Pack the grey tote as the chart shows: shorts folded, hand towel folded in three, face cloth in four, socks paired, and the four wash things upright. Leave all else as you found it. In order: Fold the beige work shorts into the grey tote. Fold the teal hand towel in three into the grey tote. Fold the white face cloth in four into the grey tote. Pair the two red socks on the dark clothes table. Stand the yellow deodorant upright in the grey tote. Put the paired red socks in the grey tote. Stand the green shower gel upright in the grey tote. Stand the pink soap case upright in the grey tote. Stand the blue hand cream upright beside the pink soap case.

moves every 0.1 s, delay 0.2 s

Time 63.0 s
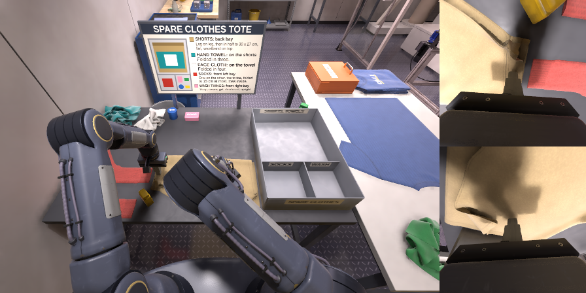C550 R521692358534591523443500582000e492578295 L433691374500600500400500500000e430574321 E500549

R509499487 L501499492
R509499488 L500499492
R509500488 L500500492
R508500488 L500500493
R508500487 L501500492
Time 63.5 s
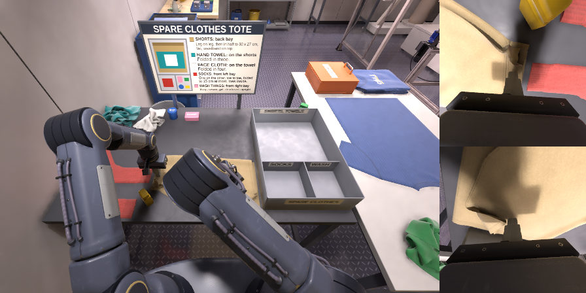C550 R525692353534591523443500582000e492576294 L433691371500600500400500500000e430573320 E500549

R509500487 L501499492
R509500488 L501499493
R508500489 L500500493
R508500488 L500500492
R508500488 L500500492
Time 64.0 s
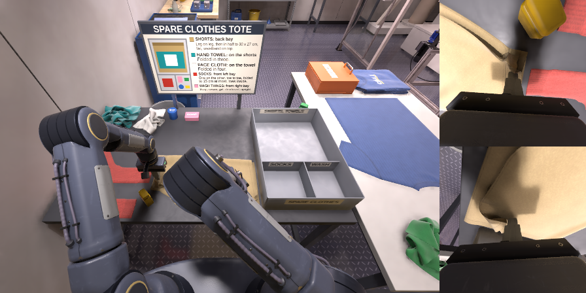C550 R529692347534591523443500582000e493573293 L432692368500600500400500500000e430571319 E500549

R509500488 L500500493
R509500489 L500500493
R508500489 L500500492
R508501488 L501500493
R508501488 L501501493
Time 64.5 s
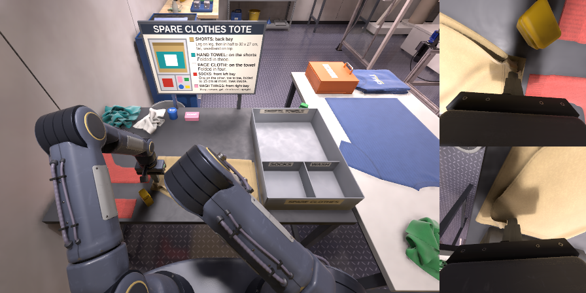C550 R533693341534591523443500582000e494572293 L432692364500600500400500500000e429570318 E500549

R508501489 L501501493
R508501489 L500501493
R508500489 L500501493
R508500488 L500501493
R507501489 L501501493
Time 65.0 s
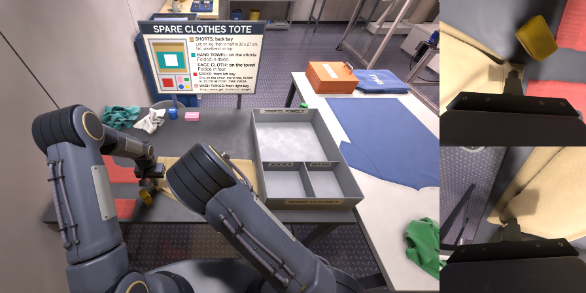C550 R537693336534591523443500582000e495571293 L432693361500600500400500500000e429569318 E500549

R507501489 L501501492
R507501490 L500501493
R505501493 L500500496
hold
hold
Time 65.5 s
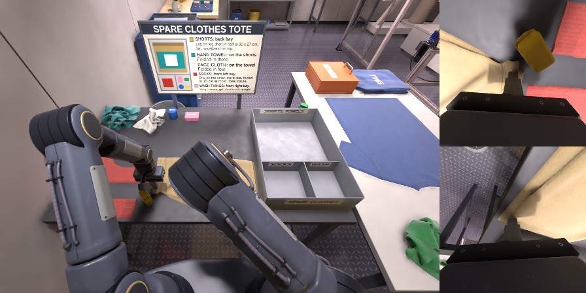C549 R540694330534591523443500582000e496570293 L432694358500600500400500500000e429568317 E500549

hold
R500496499 L500500502
R500494499 L500500506
R500493499 L500500508
R500494500 L500499508
R500496500 L500499504
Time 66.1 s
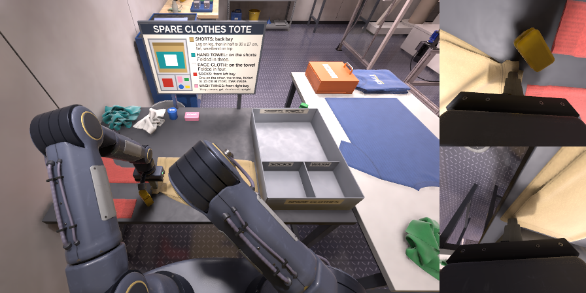C549 R540693329534591523443500582000e496569292 L431695358500600500400500500000e429569318 E500549

hold
L501499500
hold
R500497500500500500514 L501497499500500500514
R496484503498497501509 L501488499500500500509
R491471507496494502515 L502478499500500500515
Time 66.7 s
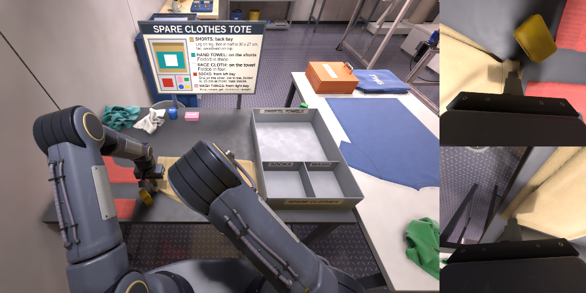C549 R540691329534591523443500582000e497567291 L431695361500600500400500500000e429570318 E500549

R489466510495493502500 L503473499
R490468512495492502508 L503474499500500501522
R490472515495492502500 L503478499
R489476516495492502511 L504480499500500500507
R489480517495489503500 L504482499
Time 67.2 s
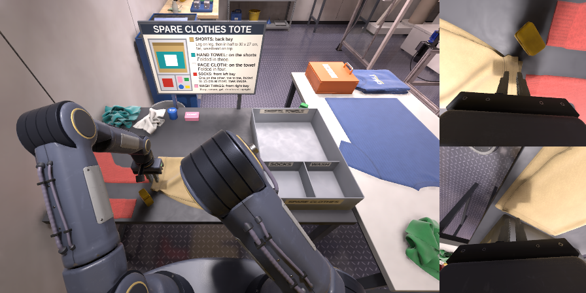C549 R535678334529594520435504576018e505555285 L432684361500600500400500500022e429563313 E500549

R489484518495487503508 L505484498500500500507
R489485521495485503500 L506485497
R489485523495485503507 L506485496500500500507
R489485525495485504500 L507486494
R489486527495485504507 L508486494500500500507
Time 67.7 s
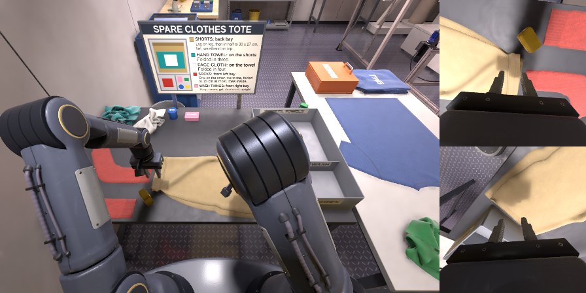C549 R529668344520597516420507560037e517549287 L434675360500600500400500500036e430558308 E500549

R490488528495486504500 L509487493
R489489530495486504507 L509488492500500500507
R489489532495485503500 L510489490
R489491534495485503507 L510490489500500500507
R489493536495485504500 L510492489
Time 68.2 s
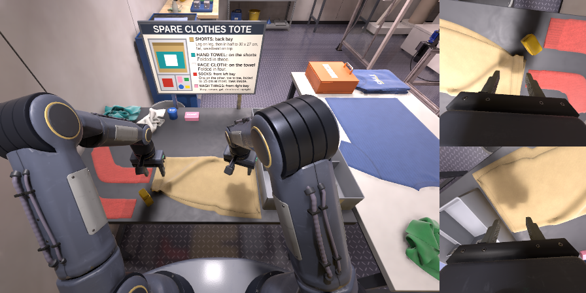C550 R523661359510599511407506535058e528549296 L438669357500600500400500500057e432553304 E500549

R489494537495486504507 L511494489500500500507
R488495540495485504500 L512495488
R489497537496486503500 L511496489
R494499523498491502500 L507497492
hold
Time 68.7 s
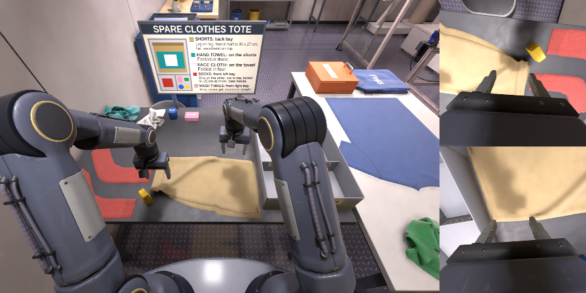C550 R516657379502600502400502507072e533560311 L443665352500600500400500500071e433549299 E500549

L501499498
hold
R498501501 L504501499
R486510504 L521506497
R474520507 L540512494500500500503
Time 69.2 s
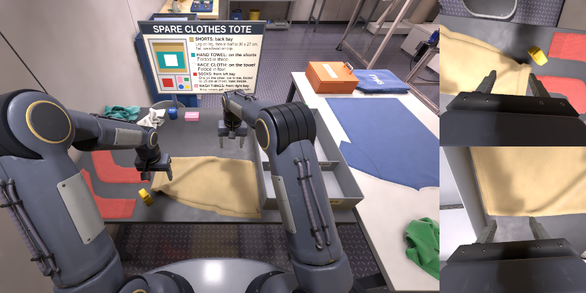C550 R515657385500600500400500499072e533565316 L445664350500600500400500500071e434548298 E500549

R469525508 L546515492
R470525508500500501503 L545516492
R472523507 L541515492
R475522506 L537515493
R478522505 L531515494
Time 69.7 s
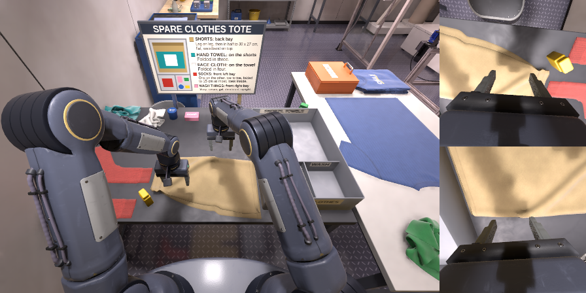C550 R502667389500600500400500499072e526577321 L463671347500600500400500500074e445550303 E500549

R480521504 L527515495
R484520502 L522515496
R487520501 L517516497
R489519500 L512517497
R490519499 L510518498
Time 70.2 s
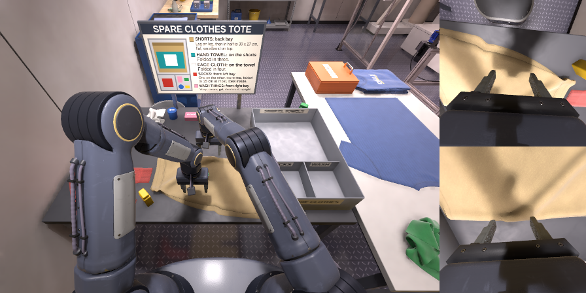C550 R490679392500600500400500500075e519592325 L479679345500600500400500500074e457554309 E500549

R492518499 L507518498
R494517499 L506518499
R496516499 L505516499
R497514499 L503514499
R499511499 L501511498
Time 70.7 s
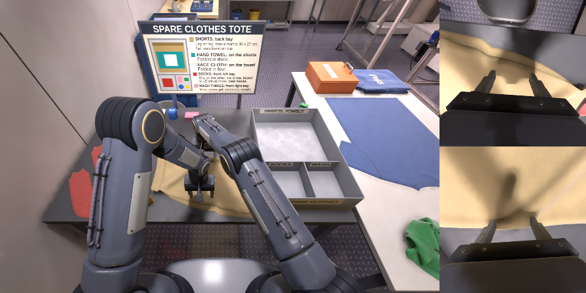C550 R485689392500600500400500499075e516602326 L484689344500600500400500500074e464561314 E500549

R500508498 L501509499
R501506499 L501506499
R501505499 L500505499
hold
hold
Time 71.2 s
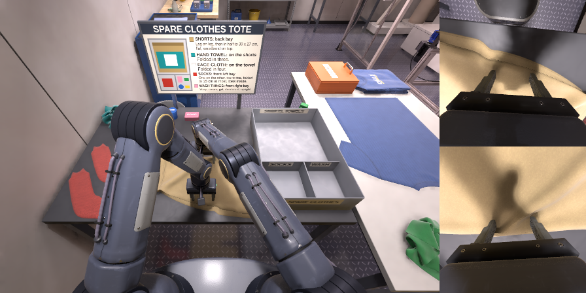C550 R484695392500600500400500500075e515607326 L485695344500600500400500500074e467565317 E500549

hold
hold
R500501499500500499497 L500501499
R500502499500500499491 L500502499500500500492
R501502498500500500500
hold
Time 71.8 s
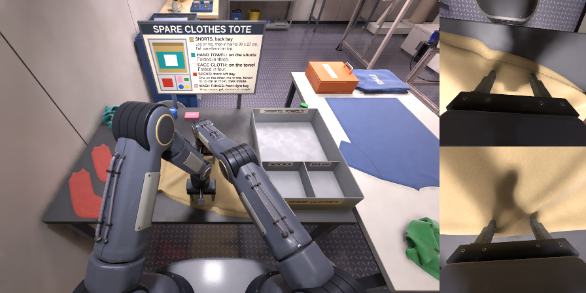C549 R484696393500600500400500500075e515608327 L485696344500600500400500500074e466566318 E500549

hold
hold
hold
R501502498500500500496 L500501499500500500495
hold
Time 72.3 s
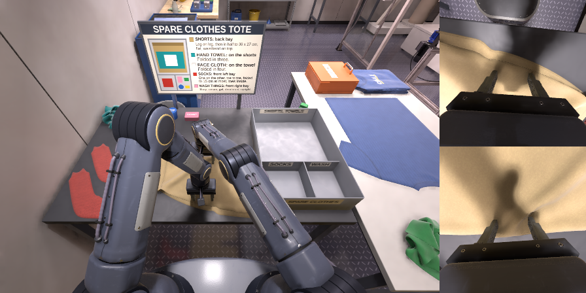C549 R484696393500600500400500500066e515608327 L485696344500600500400500500066e466566318 E500549

hold
hold
R500502499500500500494 L500502499500500500494
hold
R501501498
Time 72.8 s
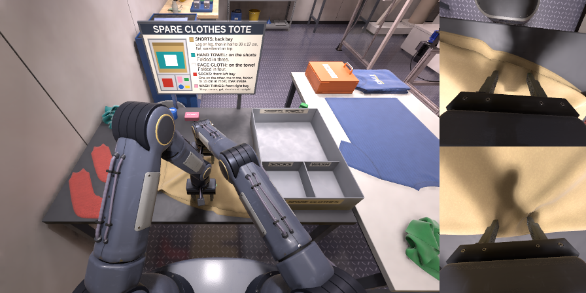C549 R484696393500600500400500500057e515607327 L485696344500600500400500500057e466566318 E500549

hold
R501502499500500500494 L501501499500500500495
hold
hold
hold
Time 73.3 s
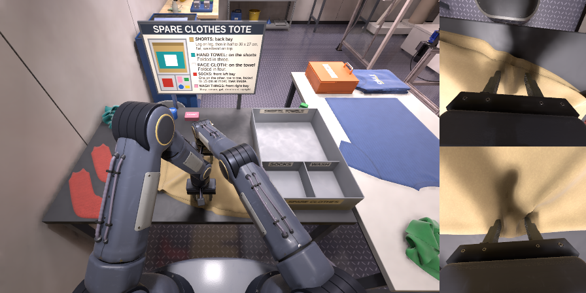C549 R484696393500600500400500500051e515607327 L485696344500600500400500499052e466566318 E500549

R501502498500500499495 L500502498500500500494
hold
R500501498500500500500
hold
R501502498500500500494 L500501498500500501494
hold
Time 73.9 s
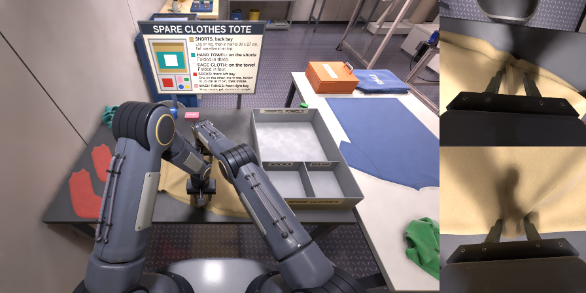C549 R484696393500600500400500500047e515608326 L485696344500600501400500499046e467566318 E500549

hold
L500502499
R501502498500500500495 L500502499499500500495
hold
hold
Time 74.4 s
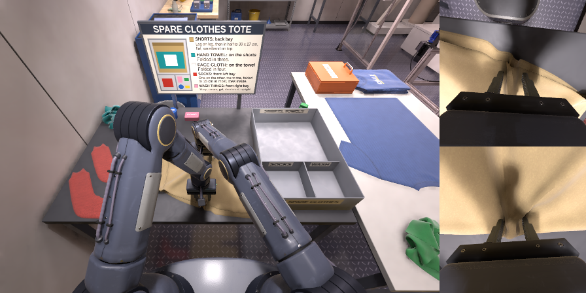C549 R484696393500600501400500500041e515607326 L485696344500600501400500499040e467566317 E500549

hold
R501502499499500500494 L500502498500500500494
hold
hold
hold
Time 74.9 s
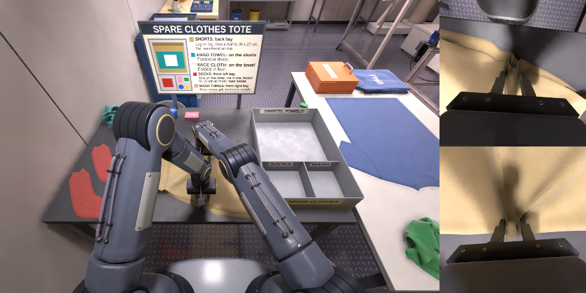C549 R484696393500600500400500500031e515608327 L485696344500600500400500499031e467566318 E500549

R501501498500500499494 L500502498500500500494
hold
hold
hold
R500502498500500500494 L499502498499500501494
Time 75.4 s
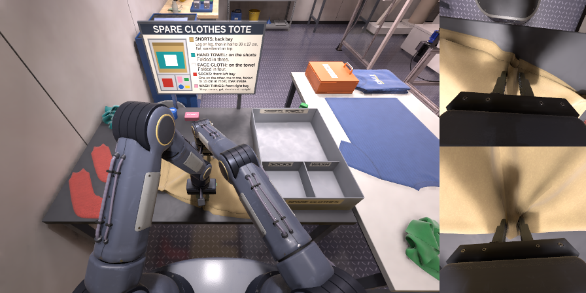C549 R484696393500600500400500500026e515608327 L485696344500600501400500499026e467565318 E500549

hold
hold
L500502498500500500500
R501501498500500500494 L500502498500500500494
hold
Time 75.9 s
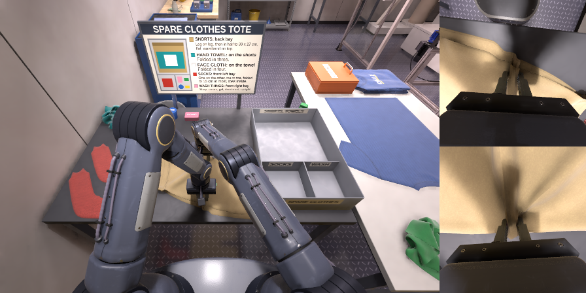C549 R484696393500600500400500500021e515608327 L485696344500600500400500499021e467566318 E500549

hold
R500502499
R500502499500500500493 L499502498500500500493
hold
hold
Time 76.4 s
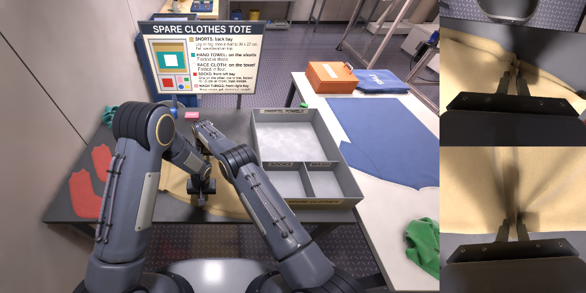C549 R484696393500600500400500500013e515608327 L485696344500600501400500499013e467565318 E500549

hold
R500501498500500500494 L499502498499500501493
L499502498499500501493
L500503498500500501496
hold
R501502499500499500494 L499502498499500500494
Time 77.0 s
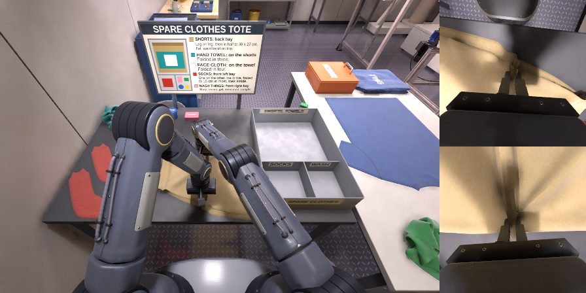C549 R484696393500600500400500500011e515608327 L485696344500600500400500499011e466565318 E500549

hold
R500501499500500500500
hold
hold
hold
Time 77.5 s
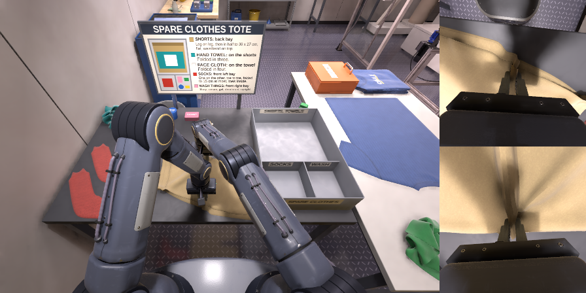C549 R484696393500600500400500500011e515608327 L485696344501600500400501499011e466566318 E500549

hold
R501496499 L499496498
R501489499 L500490498
R500483499 L501485499
R501480498 L501481498
R501479499 L500479499
R501478499 L500478499
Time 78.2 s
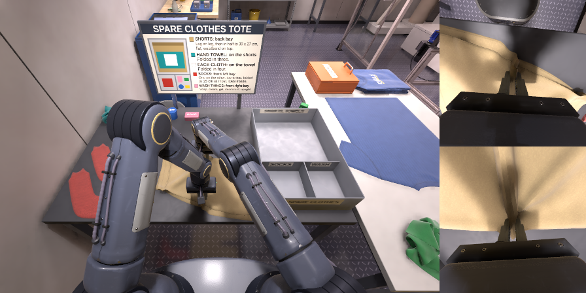C550 R484692392500600500400500500010e515605326 L485692344500600500400500499010e465563315 E500549

R501476499 L501476499
R501475499 L501475499
R500471499 L500471499
R500468499 L500468499
R501462499 L501463499
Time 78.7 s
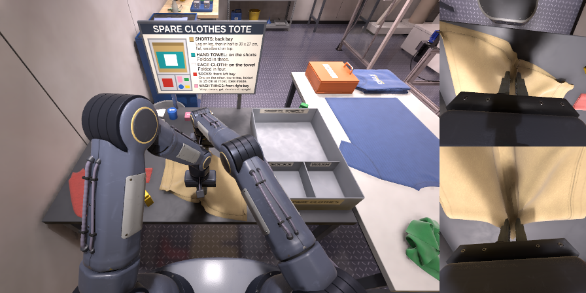C550 R485680393500600500400500500010e516597325 L485680344500600500400500499010e462555309 E500549

R501458499 L501459499
R501454499 L501455499
R500455498 L500455498
R500454498 L500454499
R501455498 L500455499
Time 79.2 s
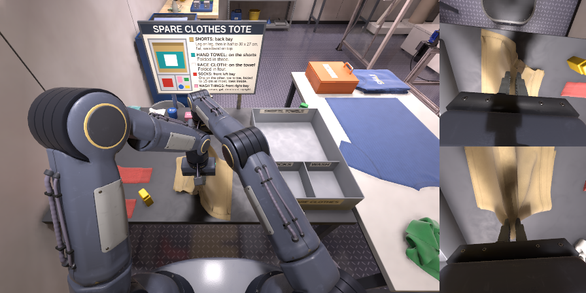C550 R485660393500600500400500500010e518587322 L485660344500600500400500499010e455545297 E500549

R501456499 L501456499
R501460499 L501460499
R501466498 L501466499
R502474497500501500500 L500473499500501501500
R504479498502506500500e501500501 L499478499502506501500
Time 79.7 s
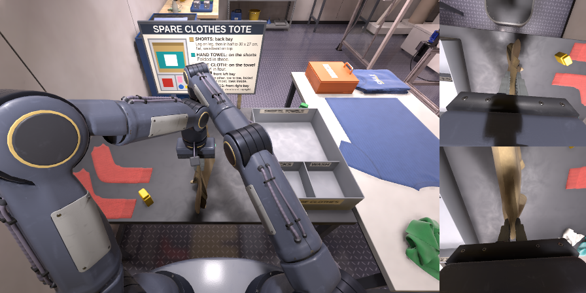C550 R485636393500600500400500500010e518586322 L485636344500600500400500499010e448539286 E500549

R506482498503511501500e504477493 L498482500503511501500
R510484497504513501500e508462488 L497484501504513501500
R515486498504514501500e510462485 L494486502504514501500
R517488497504514501500 L493488503504514501500
R518489498504513501500 L493490504503513501500
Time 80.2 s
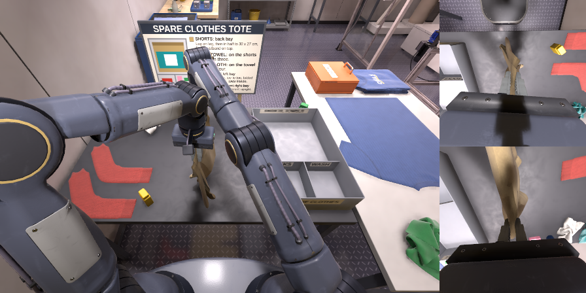C550 R487625393500600504401499513009e520580320 L484625345499600504401499513009e445537281 E500549

R513493498502508501500 L496493503502508501500
hold
R501499499 L500499499
hold
hold
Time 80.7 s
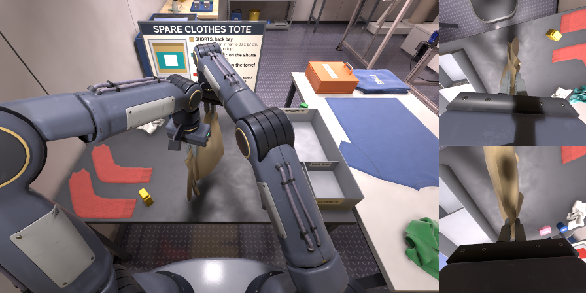C550 R494621392499600508405497531009e524568315 L481621347499600508405496530009e442537279 E500549

hold
hold
R501499498
L500500498
R500499498
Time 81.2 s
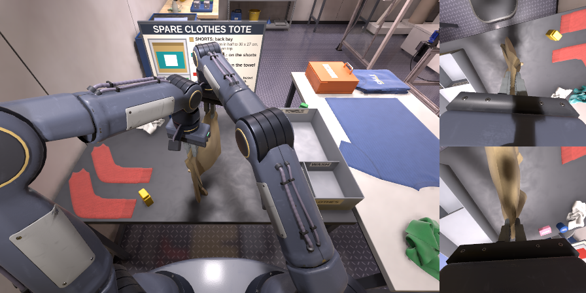C550 R493621392499600508405497531009e524569315 L481621346499600508405496530009e442537279 E500549

hold
hold
R501499498
R505497498501503500500 L499497500501503500500
R513493498503508501500 L496493503503509500500
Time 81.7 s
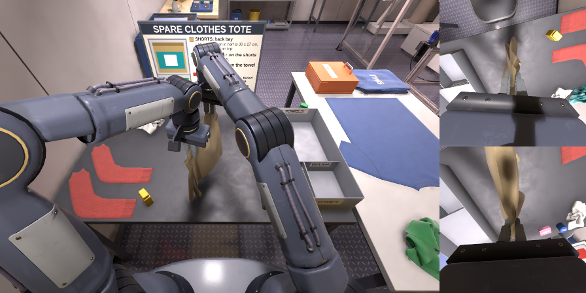C550 R493621392499600508405497530009e524568315 L481621346499600508405496530009e442537279 E500549

R519490497504512501500 L494490504504513501500
R520489496504514501500 L494489505504513501500
R518489497504514501500 L495489506504513501500
R517489497504513502500 L496489506503514502500
R517489496504514503500 L496488507503514503500
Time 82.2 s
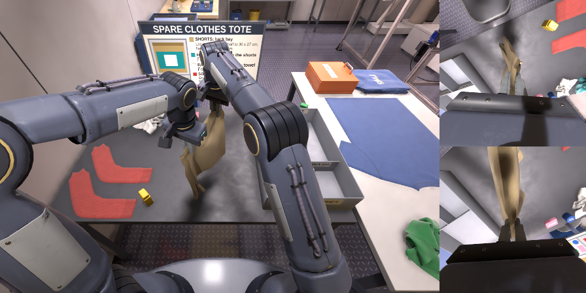C550 R500618391500599513411494545009e527561310 L478618348500599513411494545008e440536277 E500549

R516488494504514503500 L497488507504514503500
R516488494504514503500 L498488508504514503500
R515489493504513503500 L498489509504514503500
R515490492503513502500 L497490510504513503500
R515490492503514502500 L497490510504513503500
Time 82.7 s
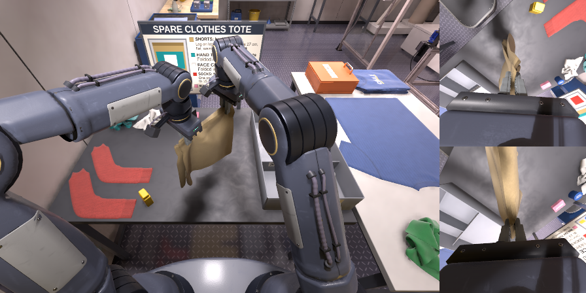C550 R508612389499598520426486565009e532552302 L477613353499598519426487565008e438536276 E500549

R514490492504514503500 L499490510504514503500
R513491492504513503500 L500491510504514503500
R512492492504513503500 L500492510504513504500
R511493492504513503500 L499493511504513504500
R511493491504513504500 L500493511504513504500
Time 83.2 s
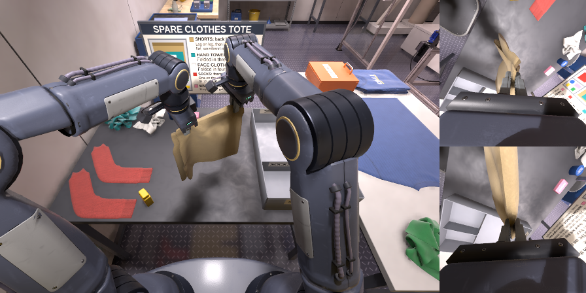C549 R516608386499596526446477581009e535545294 L476608359500597526446478581008e437537277 E500549

R511493491504513505500 L502493511505513505500
R511493491504513505500 L503493512505513505500
R510494490504513505500 L503493512504513505500
R509495489504513504500 L502494512504513505500
R509495489504513504500 L503495512505513505500
